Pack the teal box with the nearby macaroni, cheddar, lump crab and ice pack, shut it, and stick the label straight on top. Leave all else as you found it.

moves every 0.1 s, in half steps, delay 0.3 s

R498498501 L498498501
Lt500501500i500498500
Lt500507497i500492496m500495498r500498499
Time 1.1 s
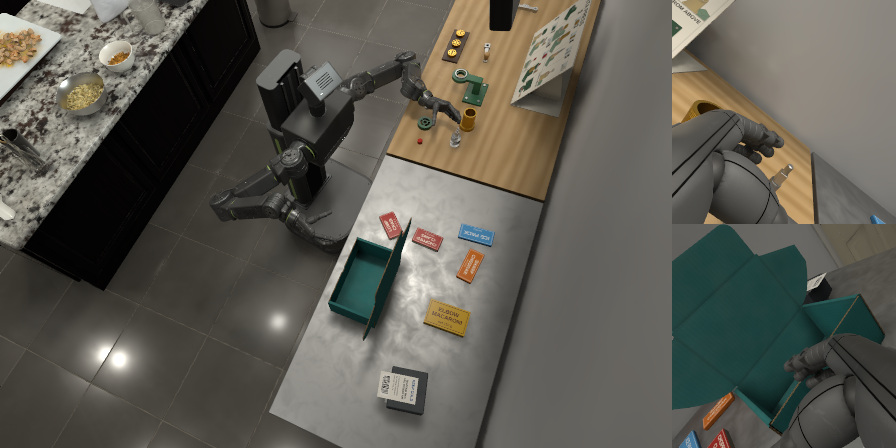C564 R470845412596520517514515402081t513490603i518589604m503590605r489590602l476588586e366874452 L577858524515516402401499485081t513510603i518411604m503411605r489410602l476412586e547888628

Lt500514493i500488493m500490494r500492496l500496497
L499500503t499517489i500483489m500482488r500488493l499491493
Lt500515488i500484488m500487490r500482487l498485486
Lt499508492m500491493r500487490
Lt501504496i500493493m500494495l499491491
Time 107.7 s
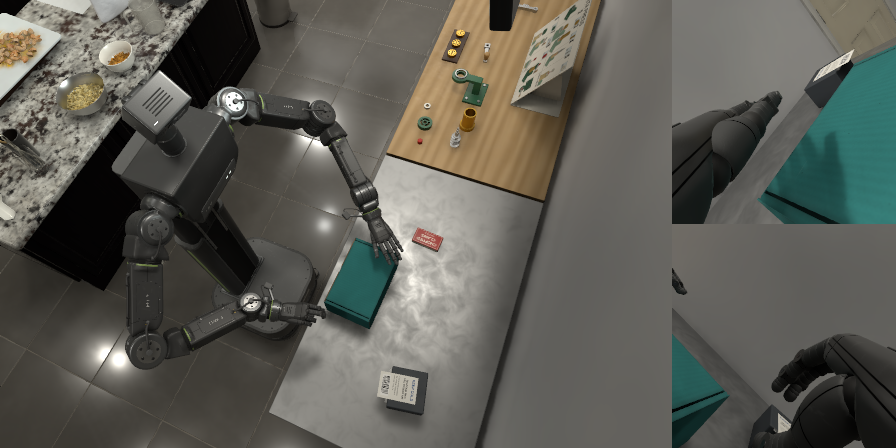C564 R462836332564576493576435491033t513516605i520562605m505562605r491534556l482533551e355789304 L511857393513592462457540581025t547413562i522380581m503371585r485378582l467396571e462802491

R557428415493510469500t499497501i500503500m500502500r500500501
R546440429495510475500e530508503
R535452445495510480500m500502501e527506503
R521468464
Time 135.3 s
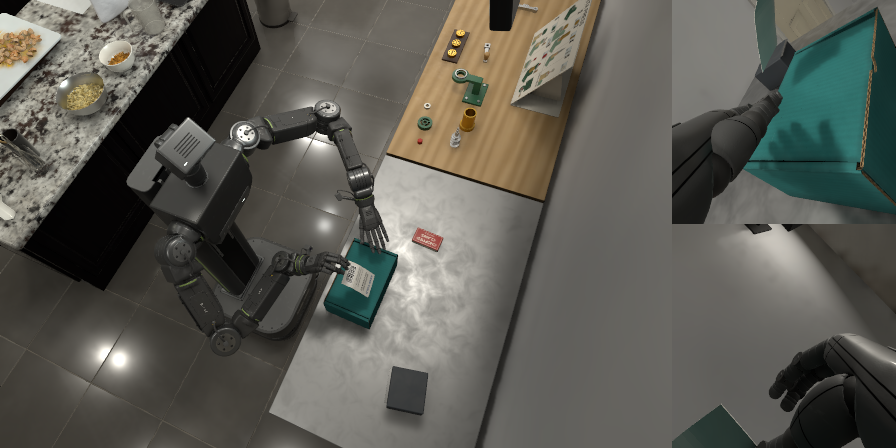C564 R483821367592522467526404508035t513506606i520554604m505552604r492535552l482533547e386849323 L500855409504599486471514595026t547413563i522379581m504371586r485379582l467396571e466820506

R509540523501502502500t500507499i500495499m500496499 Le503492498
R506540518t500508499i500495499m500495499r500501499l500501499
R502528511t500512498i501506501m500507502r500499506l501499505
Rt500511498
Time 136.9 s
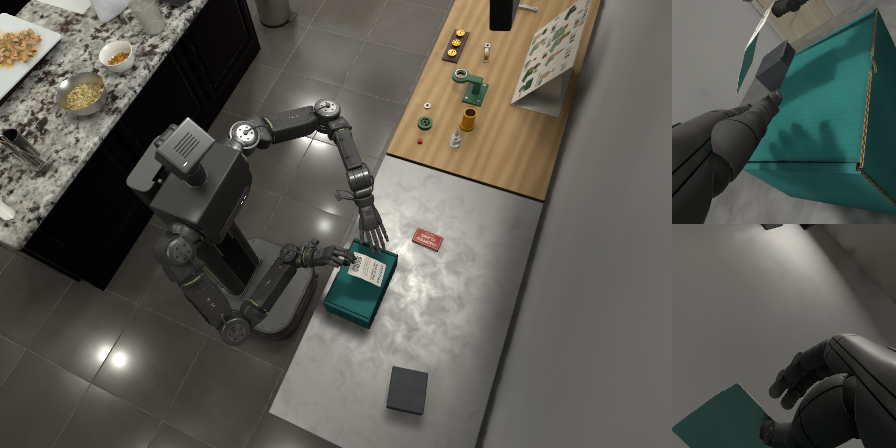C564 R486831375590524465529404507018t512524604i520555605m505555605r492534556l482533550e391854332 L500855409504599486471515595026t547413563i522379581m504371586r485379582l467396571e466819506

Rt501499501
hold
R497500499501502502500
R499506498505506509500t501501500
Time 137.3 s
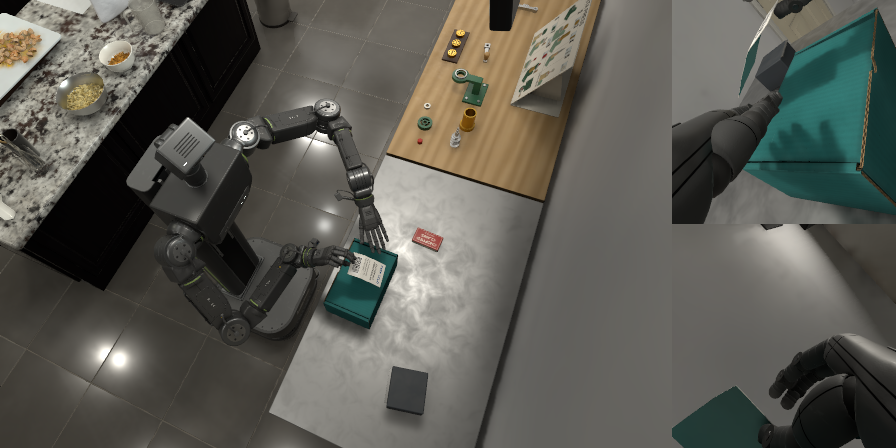C564 R486831375590524465529404507020t512522604i520555605m505555605r492534556l482533550e391854332 L500855409504599486471515595026t547413563i522379581m504371586r485379582l467396571e466819506

R499516498508510518500
R502524499515516529500e505528544
R500532500519520535500e501542564
R497536499518520531500e493550574
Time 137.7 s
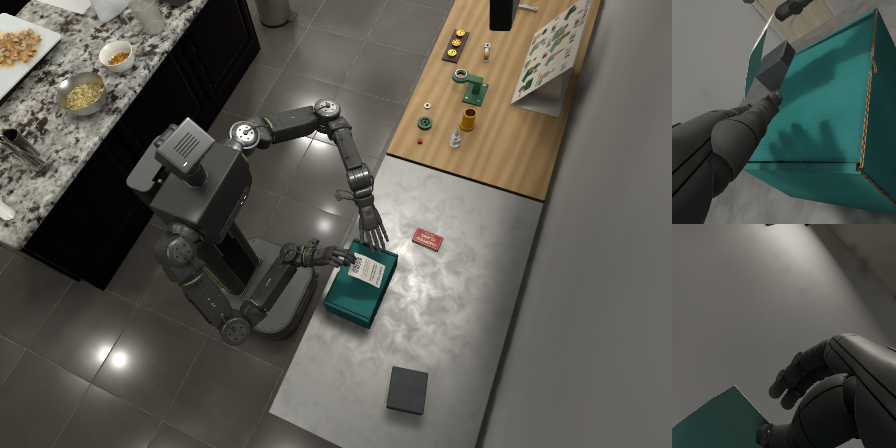C564 R486832375589527463531405505021t513522605i520555605m505555605r492534556l482533550e391854332 L500855409504599486471515595026t547413563i522379581m504371586r485379582l467396571e466819506

R490540503514516524500t499501499e483548570
R482546506506510510500e467542554
R476550510500504500500e459534536
R476550510495502491500e459524517
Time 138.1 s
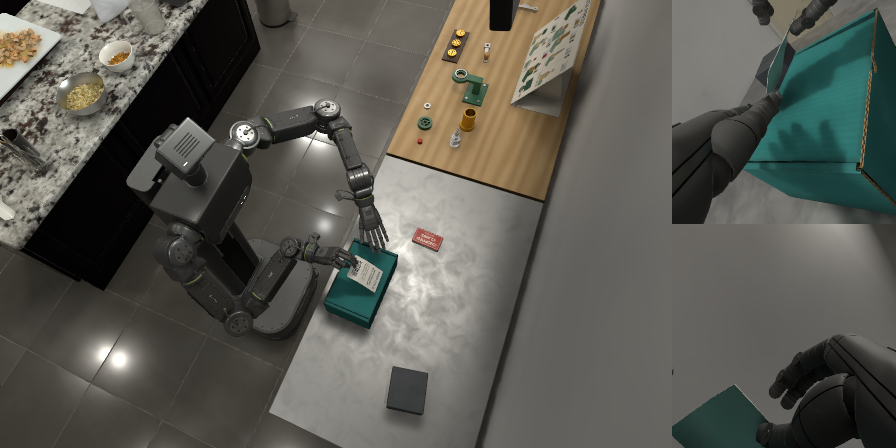C564 R486839375577548458549413492020t513523605i520555605m505555605r492534556l482533550e390862343 L500855409504599486471515595026t547413563i522379581m504371586r485379582l467396571e466819506

R477548509496500489500
R482542506
R487538505t500500501
R490524503
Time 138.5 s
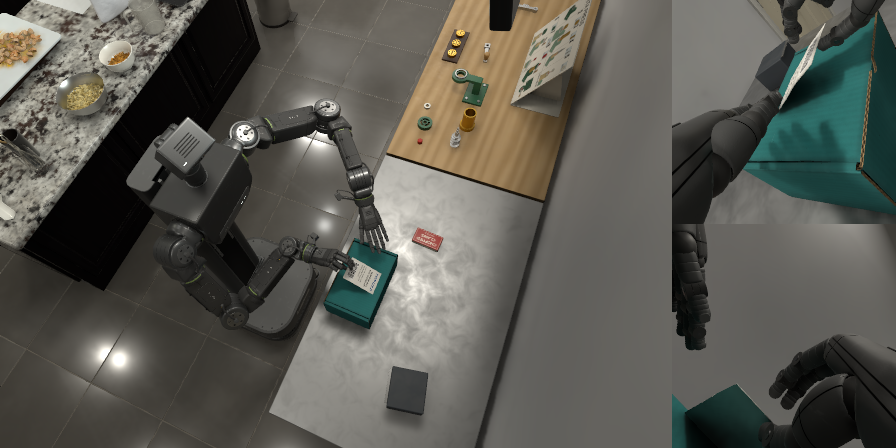C564 R483847376577546456547412491019t512523604i520555605m505555605r492534556l482533550e383867348 L500854409504599486471515595026t547413563i522379581m504371586r485379582l467396571e466819506

hold
hold
hold
hold
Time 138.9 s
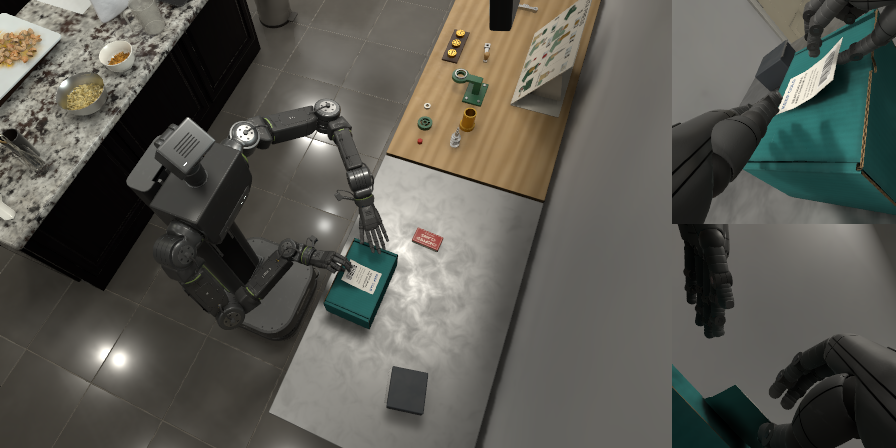C564 R481852377578544456546411492020t512523605i520555605m505555605r492534556l482533550e380868348 L500855409504599486471515595026t547413563i522379581m504371586r485379582l467396571e466819506

hold
R499498498
R498498497
Rt500499499
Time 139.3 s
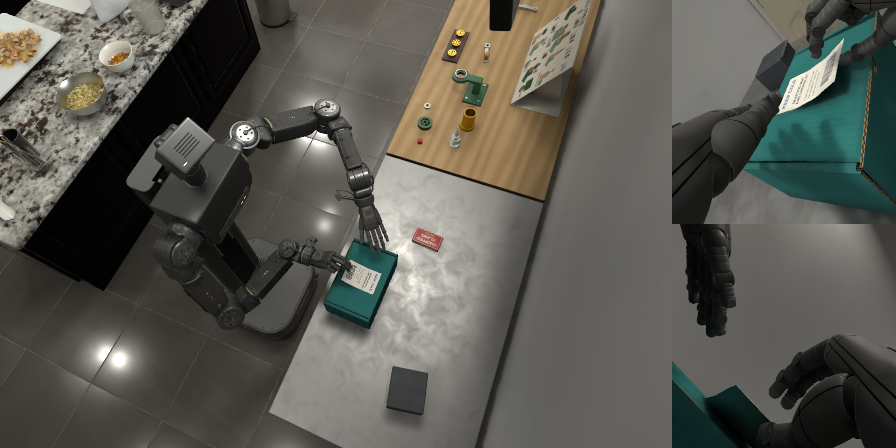C564 R481852377578544456546411492019t512523605i520555605m505555605r492534556l482533550e380868348 L500855409504599486471515595026t547413563i522379581m504371586r485379582l467396571e466819506

hold
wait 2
L501498497502502499500
L510500482504520500500
L522500466507540500500
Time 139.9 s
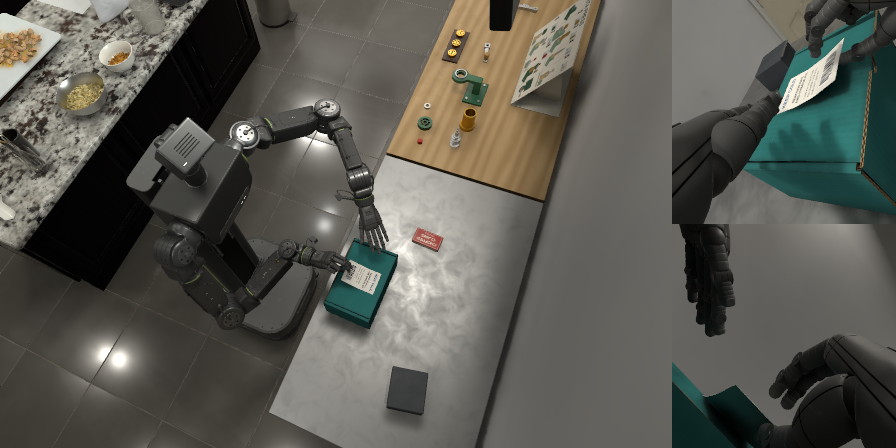C564 R481852377578544456546411492020t512523604i520555605m505555605r492534556l482533550e380868348 L500855409504599486471515595026t547413563i522379581m504371586r485379582l467396571e466819506

L530502452510554501500
Rt501501501 L529502448509558499500
L526504450507556500500
R497498499 L523504452506554499500
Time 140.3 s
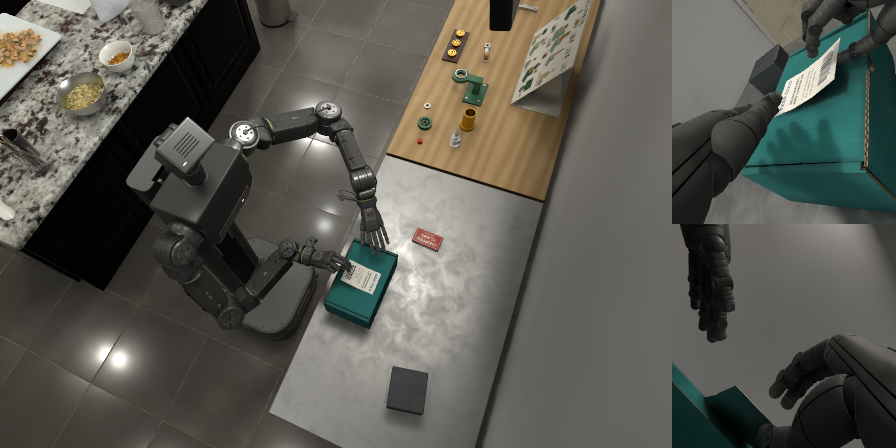C564 R481852377578544456546411492020t512522604i520555605m505555605r492534556l482533550e380868348 L503855406502599488483512598026t547413563i522379581m504371586r485379582l467396571e470819499

L520508456506550499500
L518510457507548496500
L515514459505546497500e510482399
L512514458505544497500e505472399
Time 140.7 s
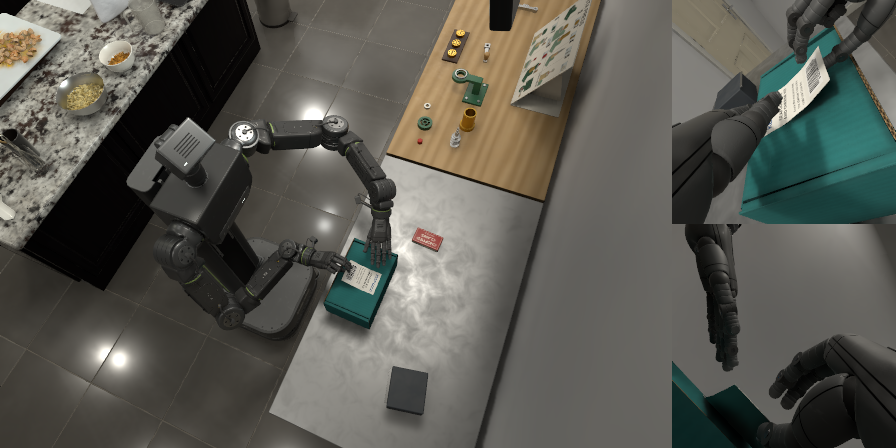C564 R481852377578544456546411492020t513523605i520555605m505555605r492534556l482533550e380868348 L508856398498600493516507599026t547413563i522379581m504371586r485379582l467396571e474820483

L508520463505540497500e501470404
L505526469505534497500e495474413
Rt499499499 L502532480502522496500e494486439
L499536491e496494463
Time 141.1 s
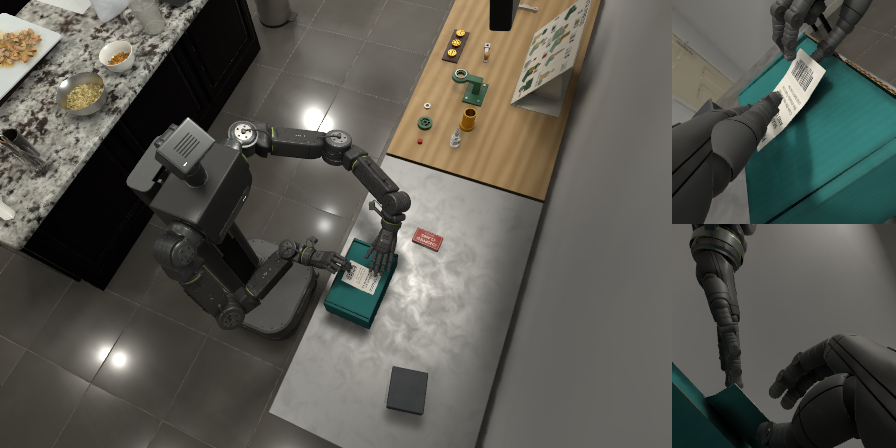C564 R481852376578544456546411492019t513523605i520555605m505555605r492534556l482533550e380868348 L511858392498600496538504592026t547413563i522379581m503371586r485379582l467396571e476818471

L499536498
L498530501m500503503
L497524502m500503503
Rt500501500 L496516500i500501501
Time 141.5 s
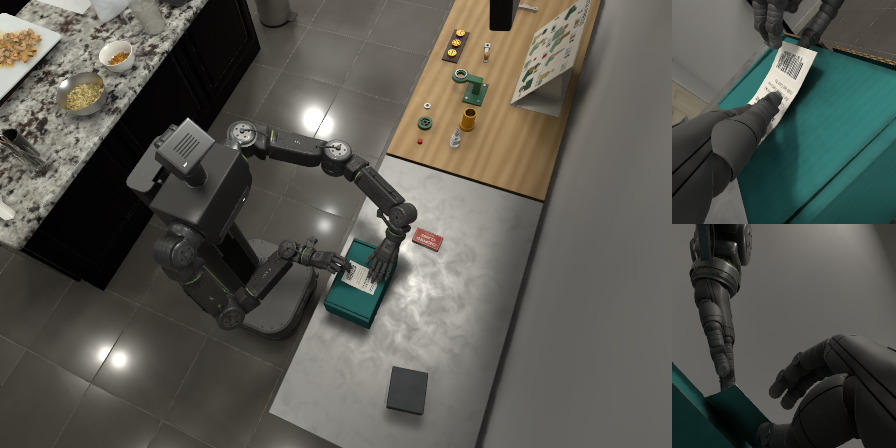C564 R481852376578544456546411492020t513523604i520555605m505555605r492534556l482533550e380868348 L512863387499600498552502585026t547413563i522379581m504371585r485379582l467396571e475815459

L496498500m500505506
L494480501m500506507r500503504e507482500
L487470505i501502502m500507508r500503504e511472514
L478468511i501500500m500504505e512472528
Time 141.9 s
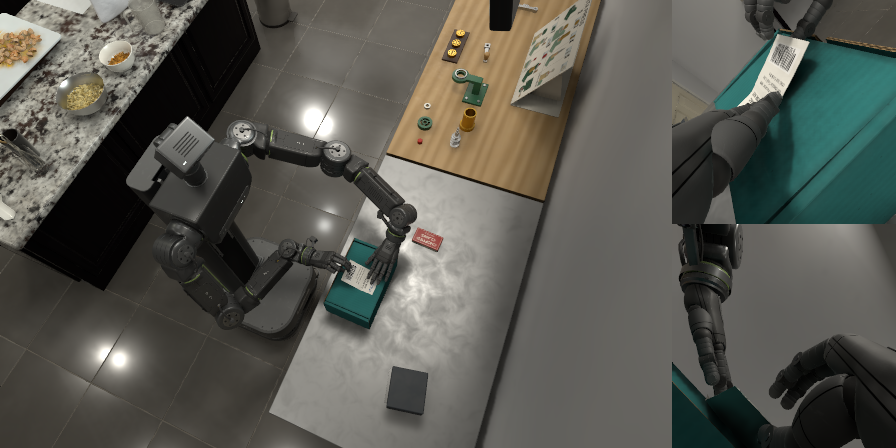C564 R481852377578544456546411492021t512522604i520555605m505555605r492534556l482533550e380868348 L512866388498600495552505585028t547413563i522378580m504367580r485376579l467396571e475816459

L463474520i501498498m500504504r501500500
L454484525m500499500r500499499
Rt500500501 L461496521i500498498m500498499
L475506513i500498497m500498498
